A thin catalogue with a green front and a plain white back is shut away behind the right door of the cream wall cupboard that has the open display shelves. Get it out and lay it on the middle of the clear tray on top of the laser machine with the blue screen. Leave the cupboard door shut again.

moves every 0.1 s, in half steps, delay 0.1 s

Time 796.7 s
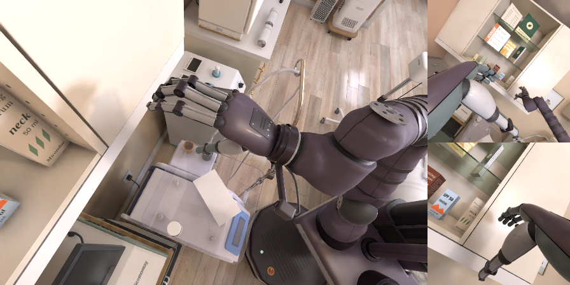C564 R500578289422556527447417519114t515475637i521610641m504610640r488610636l472607620e636593312 L610558180462511592590526534114t515524637i521391641m504391641r487390636l472389618e732610136

R528506493
hold
hold
hold
hold
hold
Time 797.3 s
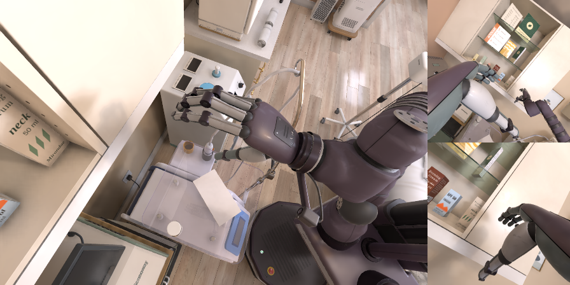C564 R505579288423557527446418519114t515475637i521610641m504610640r488610636l472607620e638594314 L610558180462511592590526534114t515524637i521391641m504391641r487390636l472389618e732610136

hold
R498500499
hold
hold
hold
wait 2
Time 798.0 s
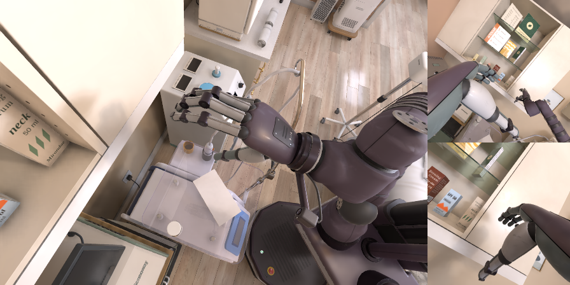C564 R505579288423557527446418519114t515475637i521610641m504610640r488610636l472607620e638594314 L610558180462511592590526534114t515524637i521391641m504391641r487390636l472389618e732610136

hold
hold
hold
hold
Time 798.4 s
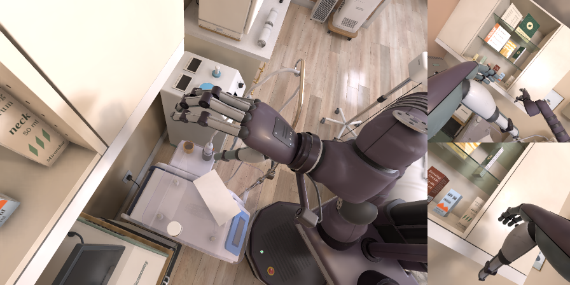C564 R505579288423557527446418519114t515475637i521610641m504610640r488610636l472607620e638594314 L610558180462511592590526534114t515524637i521391641m504391641r487390636l472389618e732610136

done
